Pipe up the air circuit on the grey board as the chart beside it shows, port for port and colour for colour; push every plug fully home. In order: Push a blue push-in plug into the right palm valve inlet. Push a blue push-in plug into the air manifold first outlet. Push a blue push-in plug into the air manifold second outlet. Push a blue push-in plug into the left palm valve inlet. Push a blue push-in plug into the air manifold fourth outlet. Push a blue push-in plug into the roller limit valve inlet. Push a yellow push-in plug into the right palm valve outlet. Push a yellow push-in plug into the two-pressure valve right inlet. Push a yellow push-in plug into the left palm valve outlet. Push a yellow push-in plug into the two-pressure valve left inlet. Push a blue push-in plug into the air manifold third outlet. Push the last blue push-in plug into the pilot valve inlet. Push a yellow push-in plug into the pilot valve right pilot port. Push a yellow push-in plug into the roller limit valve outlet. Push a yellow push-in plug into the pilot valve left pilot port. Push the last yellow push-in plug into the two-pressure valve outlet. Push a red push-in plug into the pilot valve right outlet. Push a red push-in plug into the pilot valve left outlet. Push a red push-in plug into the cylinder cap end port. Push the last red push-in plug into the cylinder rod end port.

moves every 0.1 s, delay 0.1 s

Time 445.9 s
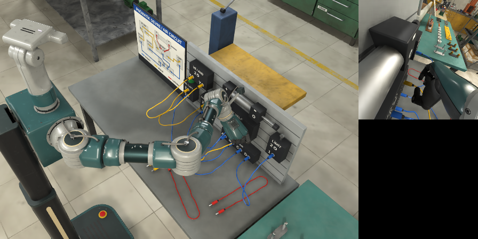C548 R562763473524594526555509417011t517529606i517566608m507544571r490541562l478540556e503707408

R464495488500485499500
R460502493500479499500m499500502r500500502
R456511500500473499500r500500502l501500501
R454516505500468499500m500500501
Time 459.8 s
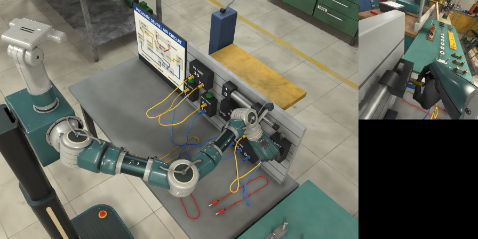C548 R587757448527592529559509419001t517535606i519556608m507546563r489544555l478542550e500718395

R500500501499500500500t503514493i503487492
Rt503516492i503486491
Rt504517490i504484489
R499499501t504519489i504483488
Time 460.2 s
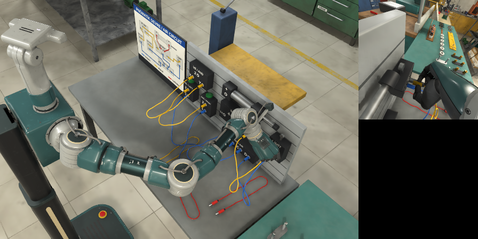C548 R587757448527592529559508419000t517535606i519556608m507546563r490543556l478542551e500718396

R497499499
R495499497
R494498497
R495496499t502514492i503486490r500501500l501500500
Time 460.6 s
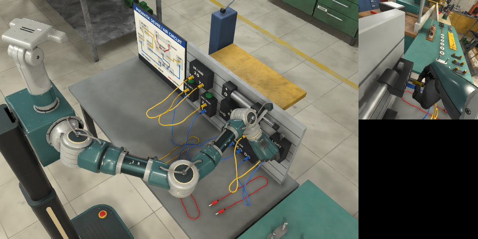C548 R586757448527592529559508419000t518536606i519556608m507546563r490543556l478542551e500719395

R498496501t501510495i502489493m500500499r500501499l500500499
R500497502t501508497i502491495
R501499503
R501499502t501509495l501500500
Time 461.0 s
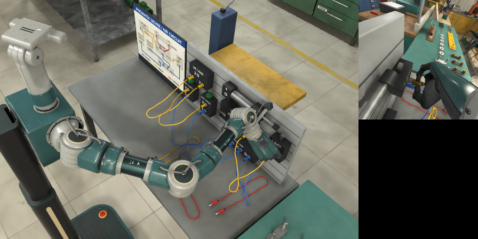C548 R586756448527592529559508419000t518535607i522556608m507546562r490544555l477542550e500718395

hold
Rt502510495i500491494m500500501r500500501l501500501
R499499501t503509496
Ri501492495
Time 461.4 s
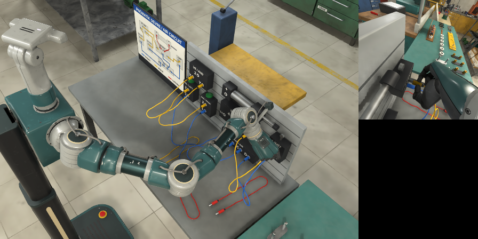C548 R587756449527592529559508419001t518535606i519556608m507546562r490544555l478542550e500718396

hold
hold
hold
hold
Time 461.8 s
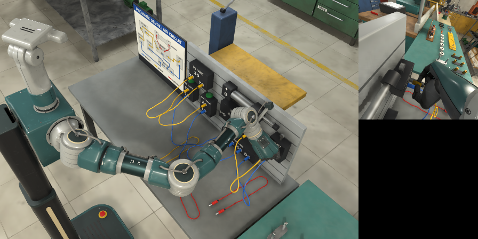C548 R587756449527592529559508419001t519535606i519556608m507546563r490544556l478542551e500718396

hold
hold
hold
R499499500t501510495i502491494
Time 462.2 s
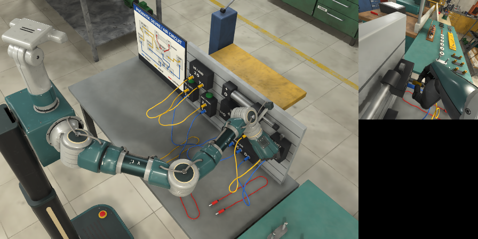C548 R587756449527592529559508419001t519535606i519556608m507546563r490544556l478542551e500718396

R500499501i502490494
R500499502t501511494
R500499502
R500498502
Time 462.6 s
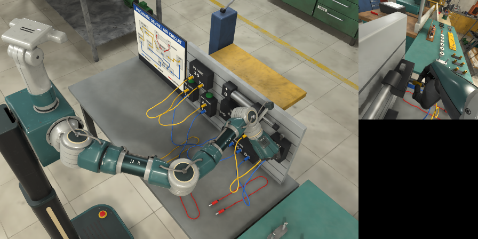C548 R587757449527592529559508419001t518535606i519556608m507546563r490544556l478542551e500718396

R501498503501501500500t502513493i503487492
R502498505501502500500t502516491i503485490
R503499506500503500500t503518489i504483488
R504499507500504500500t504520487i505481486
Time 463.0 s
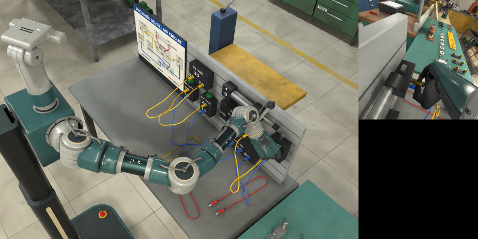C548 R588756450527592529557509418000t517535606i519556608m507546563r490544556l478542551e500718398

R503498507500504499500t504522486i505479484
R505498508500503499500t505523485i505478483
R506499508
R506499509
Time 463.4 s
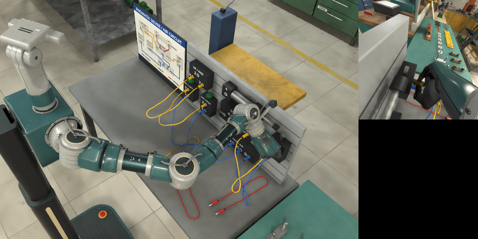C548 R589756451529592527553508415000t516536606i519556608m507546563r490544556l478542551e501718402

R504499507
R504498507
hold
hold
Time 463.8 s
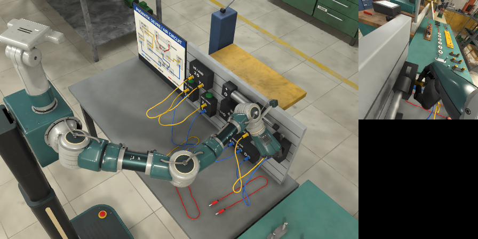C548 R590756451529592527552508415000t515536606i519556608m507546563r490544556l478542551e501718405

R501498502t503512493i503488492
R498498499500500500500t501500500i500499500
R497498499t500499500i500501500
R497498500t500498500i500502500
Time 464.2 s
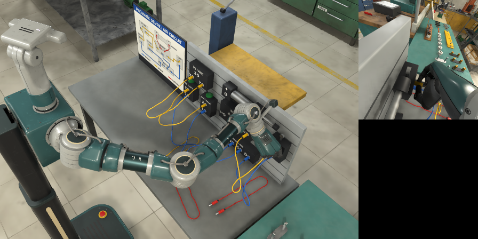C548 R590756451529592527552508415001t515535606i518557608m507546563r490544556l478542551e501718403

R496498500t501498500
R495496498t501497501i500502500
R493493496t501494501i499507499m500499504r500498503l501498502
R490490493t501496500i499508499m500498507r500499503l500499503
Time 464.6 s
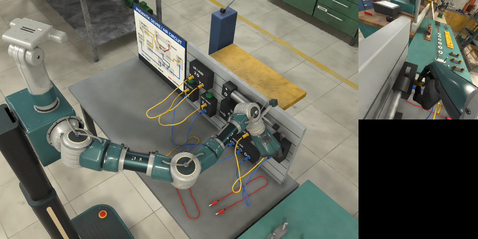C548 R589755451529592527553508415005t515532606i518560608m507545563r490543556l478542551e501718402

R486487488t501498500i499504500m500498507r500498506l501498506e498494482
R482484484t501500500m500499507r500499503l500500504e496493476
R477483483500497500500t501500500i500499500l500500502e493494470
R473486484500492500500r500500502l500500502
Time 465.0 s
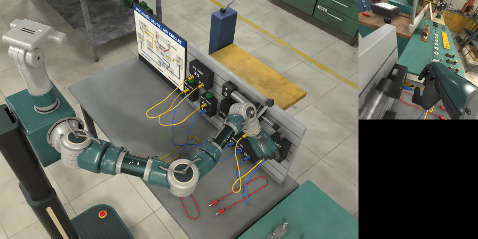C548 R583750445529592527553508415010t517529606i517565608m507543572r490541562l478540556e500716394

R472493487500485500500
R474498492500478500500m499500501r500500502
R476504499500472500500r500500502l501500501
R477508504500467500500
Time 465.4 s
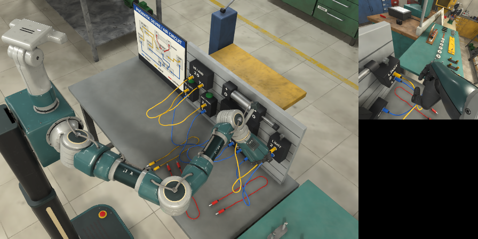C548 R572748441522592533572507431010t517529606i517565608m506543574r490541564l478540558e495715378

R477511506501465500500
R478512506501464500500r500499501l500499501
R478512506501463500500
R478511506501463500500r500499501
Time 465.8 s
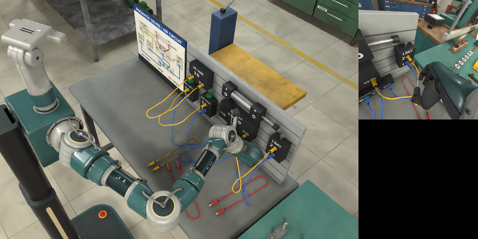C548 R563753443504592539596506475010t517529606i517565608m506543574r490541565l479539559e487713365

R478511507501464500500
R478512508501464500500
R476513508501464500500
R474513509501464500500
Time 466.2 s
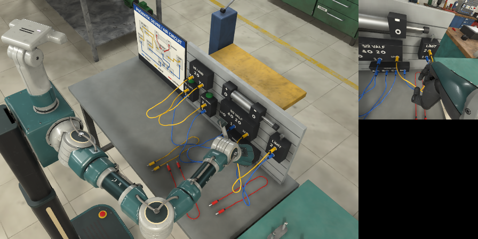C548 R551759447482592535594506533010t517529606i517565608m506543574r490540566l478539560e482712359

R471514510502463500500
R468516511502463501500
R465517512502464501500e507506509
R463519513501464500500
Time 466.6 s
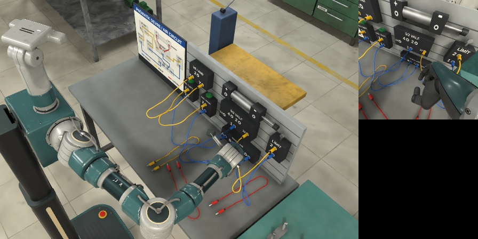C548 R540765450468591525570505571010t517529606i517565608m506543574r490540566l478539560e483714360

R461519513502463500500
R460520513502463501500
R460519513501464501500
R460520513501465501500
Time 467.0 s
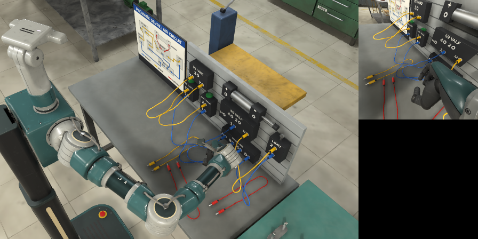C548 R524773455459591507525504597010t517529606i517565608m506543574r490540566l478539560e486718365

R459521514501466501500
R457521514501469501500
R453522514501473501500e507514519
R450525514501477501500e505513517
